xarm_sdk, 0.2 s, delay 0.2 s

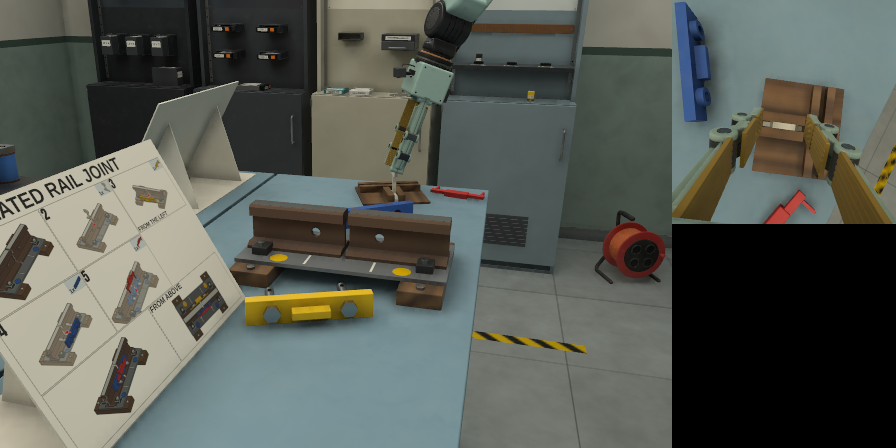R 868 -448 104, 30 13 -94, 37 -93 -1, 58. Camera 631 1007 470, 24 -91 -34, -97 -26 0
arm.set_servo_cartesian([868.1, -447.9, 103.6, -179.6, -19.1, 21.6])
arm.set_gripper_position(281)

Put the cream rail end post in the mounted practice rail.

arm.set_servo_cartesian([869.0, -447.7, 99.6, -180.2, -19.1, 21.3])
